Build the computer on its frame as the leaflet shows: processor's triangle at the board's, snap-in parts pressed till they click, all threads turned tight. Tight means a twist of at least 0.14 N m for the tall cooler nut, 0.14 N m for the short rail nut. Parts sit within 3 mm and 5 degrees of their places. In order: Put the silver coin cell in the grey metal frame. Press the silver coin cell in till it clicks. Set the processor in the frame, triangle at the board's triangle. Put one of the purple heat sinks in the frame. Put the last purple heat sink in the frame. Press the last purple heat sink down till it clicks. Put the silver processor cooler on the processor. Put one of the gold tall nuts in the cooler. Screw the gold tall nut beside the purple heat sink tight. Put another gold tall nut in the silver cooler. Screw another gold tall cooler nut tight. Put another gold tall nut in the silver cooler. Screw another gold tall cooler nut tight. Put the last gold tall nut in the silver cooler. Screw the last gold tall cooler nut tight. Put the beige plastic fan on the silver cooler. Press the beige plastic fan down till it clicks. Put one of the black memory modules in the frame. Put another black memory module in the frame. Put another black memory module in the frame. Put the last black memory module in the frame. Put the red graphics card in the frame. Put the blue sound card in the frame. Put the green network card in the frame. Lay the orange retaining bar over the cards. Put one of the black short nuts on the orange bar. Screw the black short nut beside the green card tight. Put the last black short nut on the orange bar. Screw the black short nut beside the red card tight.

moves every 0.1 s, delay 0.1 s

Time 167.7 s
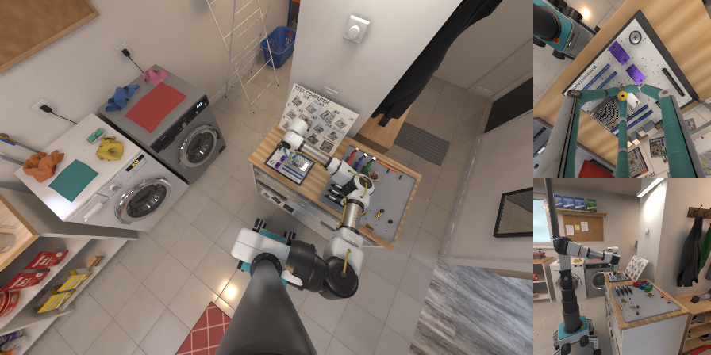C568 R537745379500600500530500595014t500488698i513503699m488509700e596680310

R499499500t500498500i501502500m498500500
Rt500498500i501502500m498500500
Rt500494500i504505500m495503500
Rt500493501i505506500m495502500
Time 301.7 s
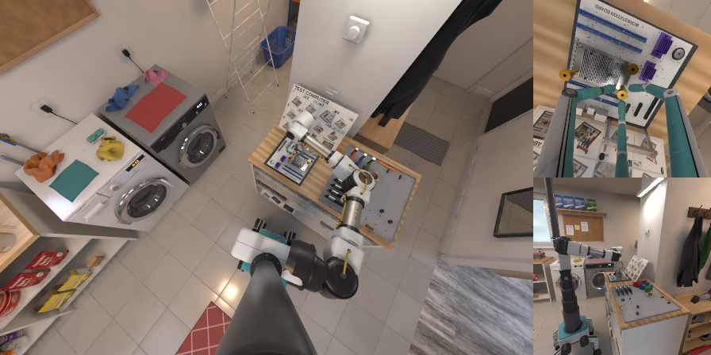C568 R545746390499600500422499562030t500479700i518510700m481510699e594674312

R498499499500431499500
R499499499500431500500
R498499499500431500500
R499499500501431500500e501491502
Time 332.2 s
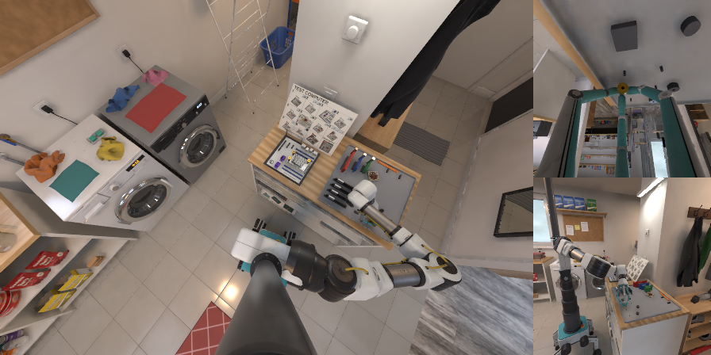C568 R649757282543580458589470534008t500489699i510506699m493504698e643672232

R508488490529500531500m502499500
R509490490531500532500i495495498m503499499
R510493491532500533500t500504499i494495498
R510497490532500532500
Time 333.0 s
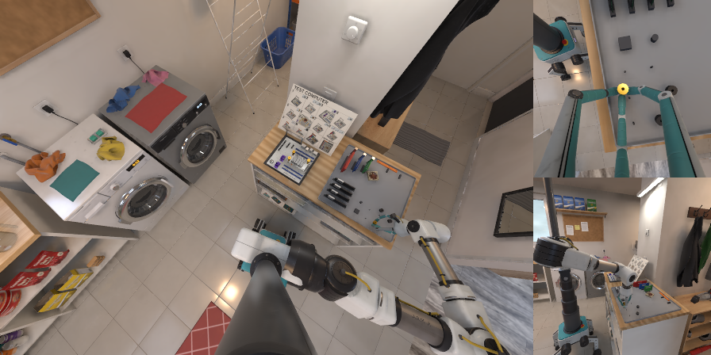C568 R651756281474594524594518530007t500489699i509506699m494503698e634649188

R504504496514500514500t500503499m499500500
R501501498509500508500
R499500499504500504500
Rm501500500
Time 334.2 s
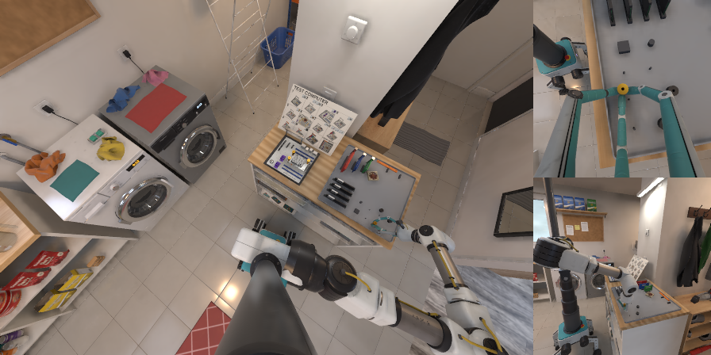C568 R651759281466588534592523532007t500489699i510506699m493503698e634649188

Rt500501500i499499500
Rt500499500i500501500m499500500
Rt500499500i501501500m499501500
Rt500498500i502501500m498501500
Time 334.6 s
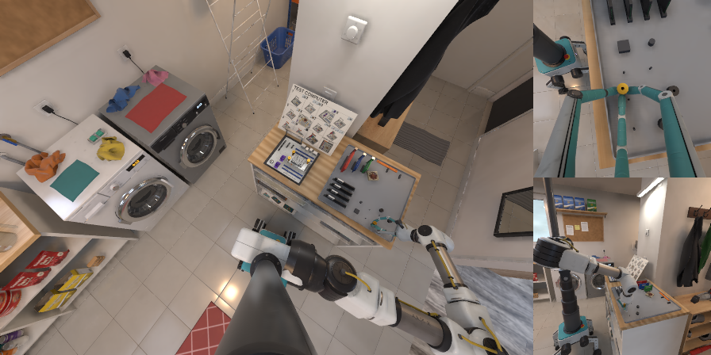C568 R651759281466588534592523532009t500487699i510507700m493503698e634649188

Rt500498500i503501500m497502500
Rt500495500i505502500m493504500
Rm493504501
Rt500497500m495503501
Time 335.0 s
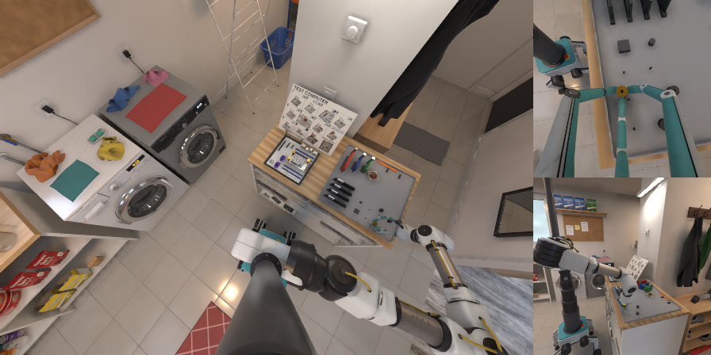C568 R651759281466588534592523532019t500483699i515509700m488507698e634649188

Rm497502501
Ri501500500
hold
hold
R497494501496500496500t500494501i505503500m495503501
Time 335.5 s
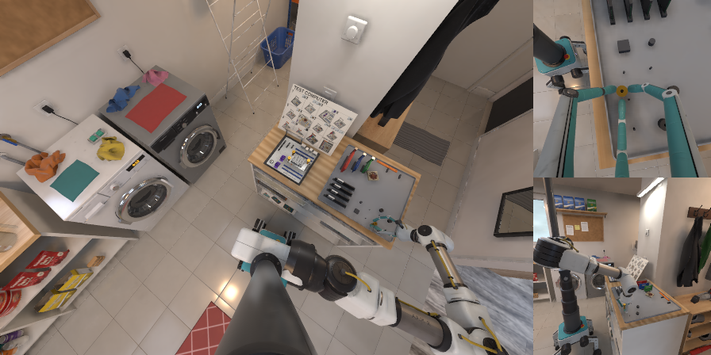C568 R651759281466588534592523532025t500481699i517509700m484509699e634649188

R495489503491500491500t500492501i506504500m494504501
R493485505486500485500t500494500m495503500
R491485507483500482500
R491486508482500481500
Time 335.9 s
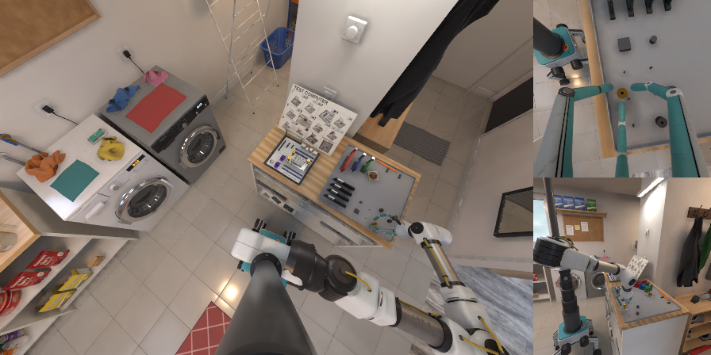C568 R651757281476594523594516530039t500474700i522513700m478513700e634648188

R492488508483501482500
R494490507486501485500
R495492505490501489500
R496494503494500493500
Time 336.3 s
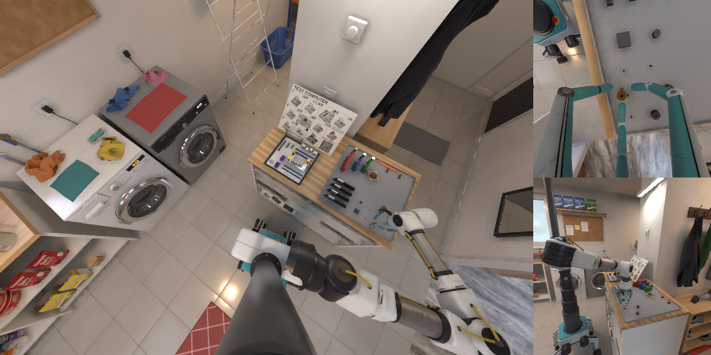C568 R650754282496600504596503528040t500473699i523513700m477513699e637650193

hold
hold
hold
R499503497500499500500t500503500i497498500m502499500
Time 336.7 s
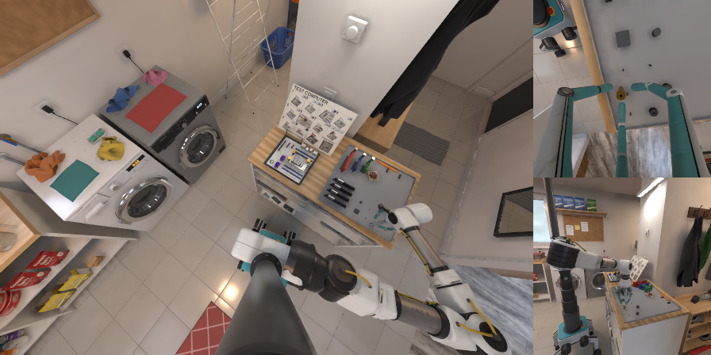C568 R650753283500600500596500528040t500473699i523513700m477513699e638652196

R500506495t500502499i497498499m503499499
Rt500506499i491495498m509495498
R500502497t500504500i497498500m503498500
Rt500503501i497498501m502499501
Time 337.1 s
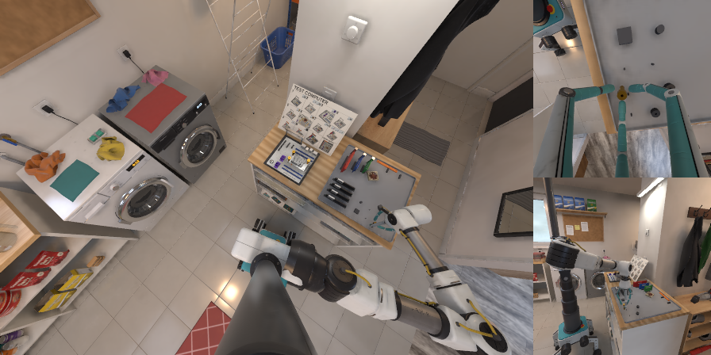C568 R650755282500600500596500528027t500478699i516510698m483510698e638651196

Rt500503501i498499501m502499501
Rt500504500i496498500
Rt500505500i496497500m504498500
Rt500505500i496498500m504498500
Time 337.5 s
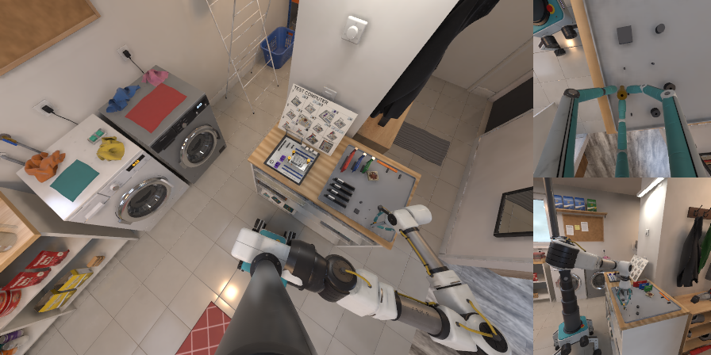C568 R651755282500600500596500528020t500483699i513508699m485509699e638651195

Rt500505500i496498500m504498500
Rt500502499i496498499m503498499
Rt500507497i490494496m509494496
Rt500512495i484490493m516490493
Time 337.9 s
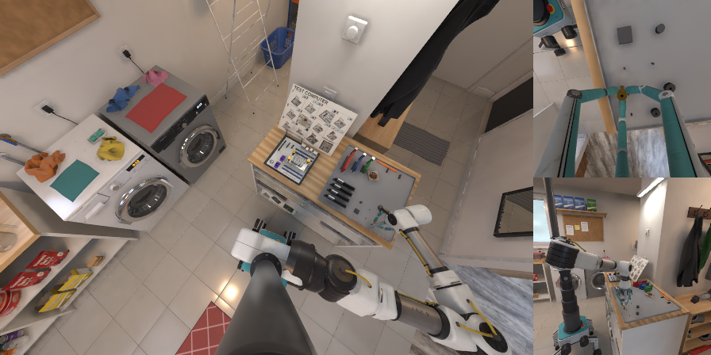C568 R651755282500600500596500528016t500486699i512507700m487508700e638651195

Rt500513495i483490492m517490492
Rt500512496m517490493
Ri483492493
hold
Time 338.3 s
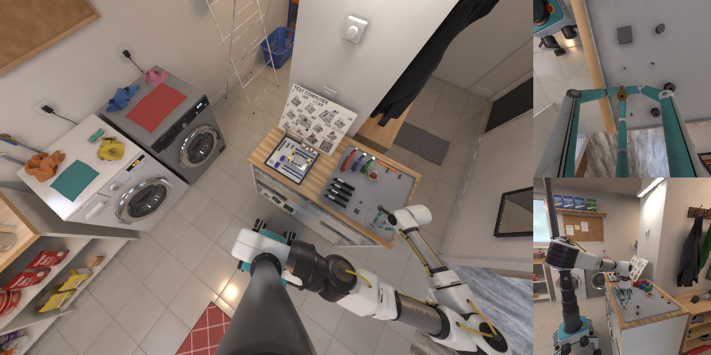C568 R650755282500600500596500528013t500487698i511505699m488508699e638651195

hold
R498485500
R496473502500498500500
R488466509500490500500
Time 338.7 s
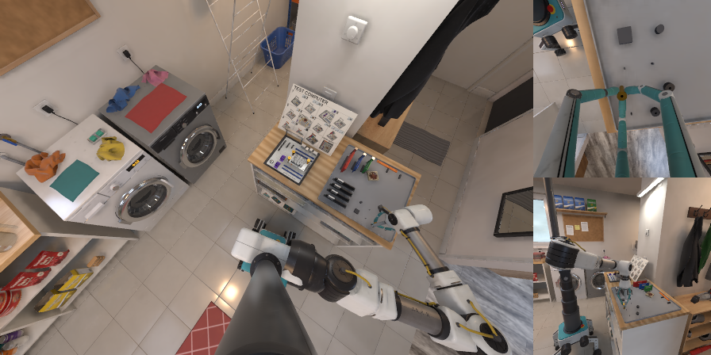C568 R650753282500600500596500529013t500487698i511506699m488508699e637651195

R478470518500479500500
R470478526499462500500
R465485531499448500500
R460490534499440500500
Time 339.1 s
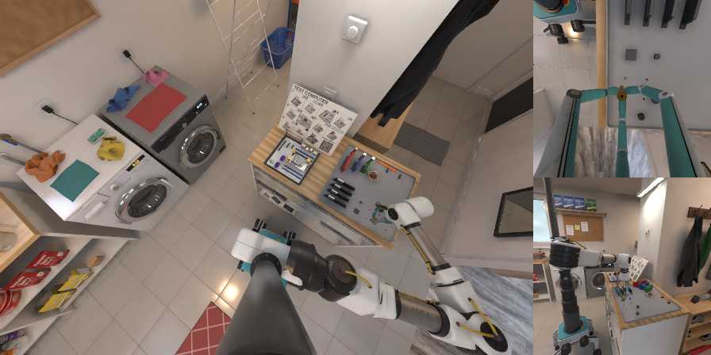C568 R643743288500600500583500556013t500487698i511506699m488508699e638651197

R456492537500437500500
R454493539500436501500
R453493540500436501500i482493493m516489493e508515546
R453493541500436500500e507511547
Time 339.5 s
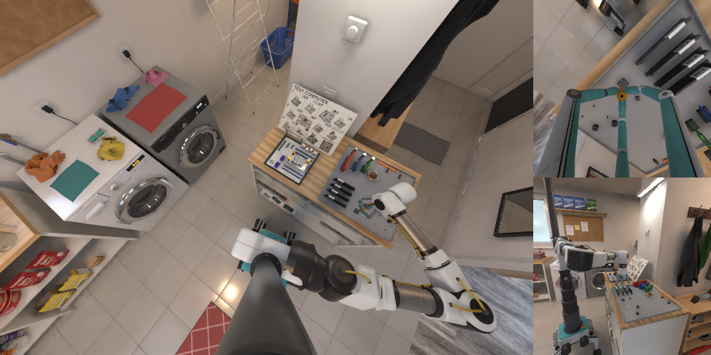C568 R629741301500600500521500598013t500487698i511506699m488508699e642657210

R453492541500436500500e505510550
R453493540500435500500
R453493540500436500500
R453493540500436500500
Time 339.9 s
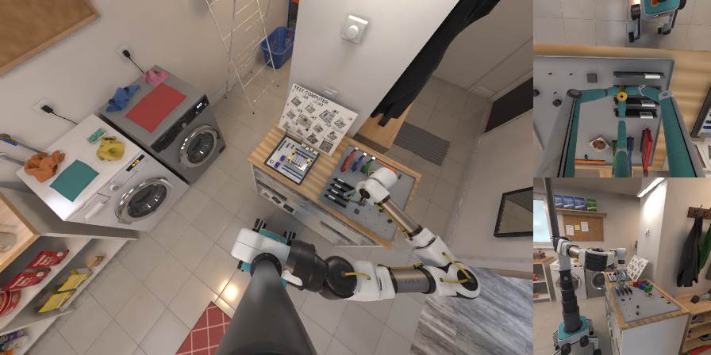C568 R613739316500600499446501584013t500487698i510507699m487507699e644661228

R453493540500436500500t500511497i484492493m518491493
R453493540500436501500
R453493540500436501500e487504555
R453493540500436501500e484502555
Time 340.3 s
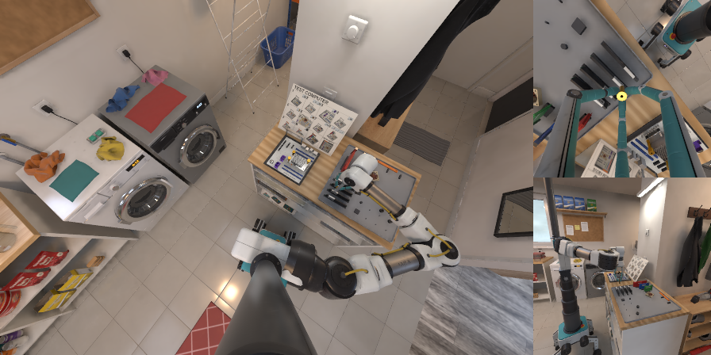C568 R597737330500600499402500522013t500487699i510506699m487508699e642665249

R453493539500435500500e481500555
R453493539501435500500e479500552
R453493540501435501500e476499551
R454493540501436501500e473498550
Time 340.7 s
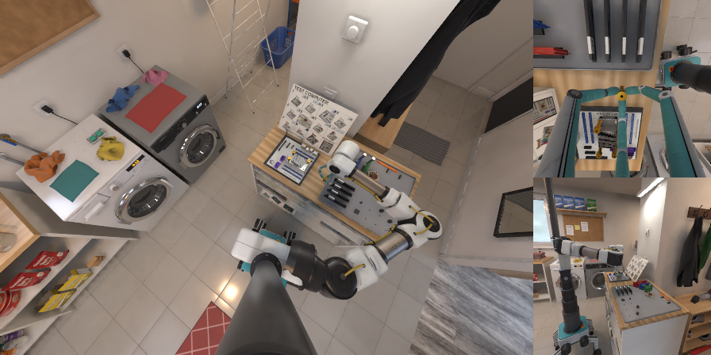C568 R582735344500600498416499446013t500487699i510506699m488508699e636666269

R455493539500436501500e471497548
R459495535501437501500e472496542
R463498530501440501500
R468504525501453501500
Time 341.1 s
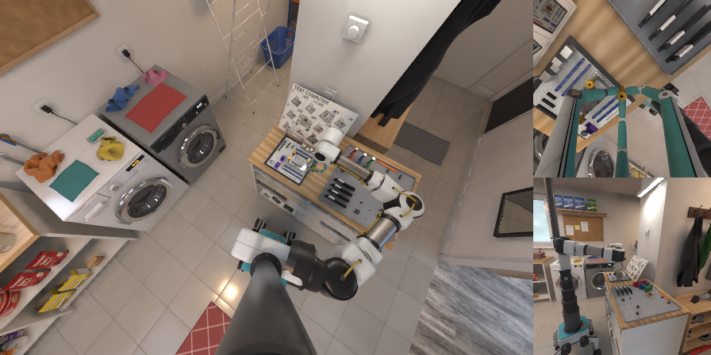C568 R567733358500600498477498403013t500487699i510506699m488508699e626665286

R473509522501469500500
R482516515501484500500
R491520507
R497516500
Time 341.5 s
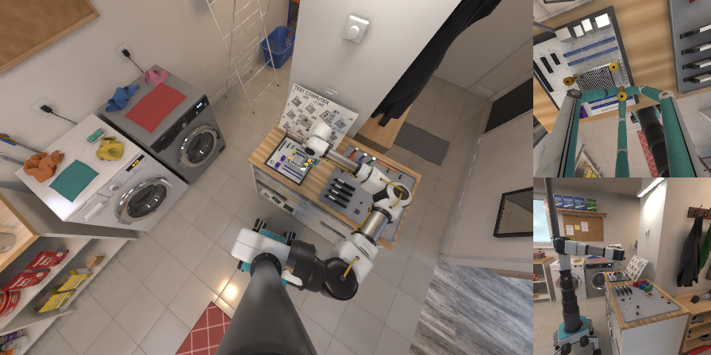C568 R559737365500600498514498401013t500487699i510506699m487508699e619665295

hold
hold
hold
hold
R500501500500500501500
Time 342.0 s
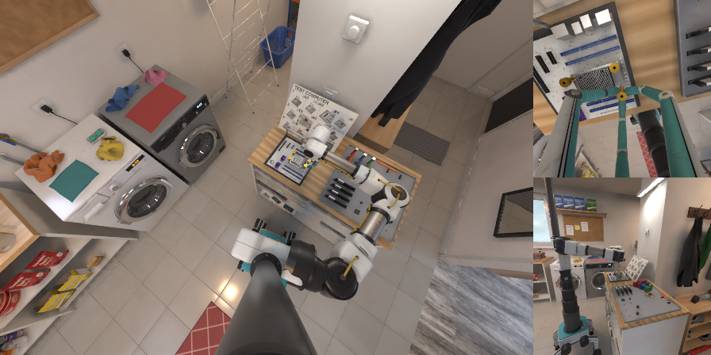C568 R559740365500600499515499401013t500487699i510506699m487508699e618668295

R500503500
R500504500500500501500
R499504499
R499503499
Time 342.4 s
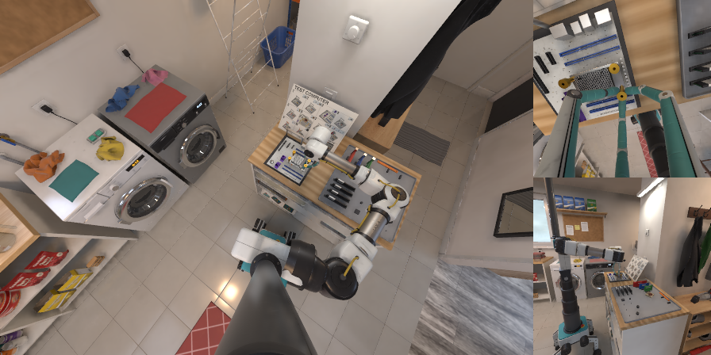C568 R559742365499600499515499401013t500487699i510506699m487508699e618669295

R499503499
R499502500
R499502500
R498503499
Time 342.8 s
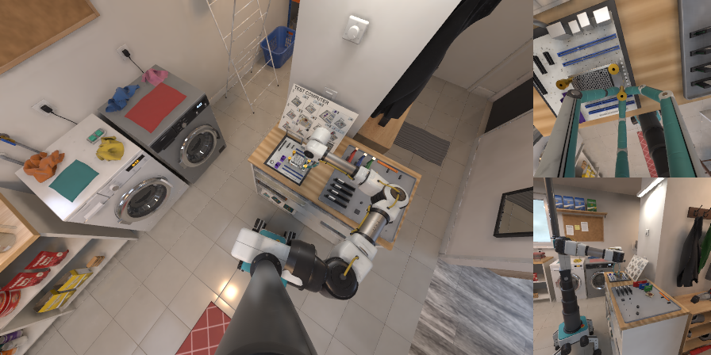C568 R559743365498600499515499401013t500487699i510506699m487508699e618669295

R498503499501500499500
R497504499
R497503499501500498500i483493493m519491492
R498502499501500499500
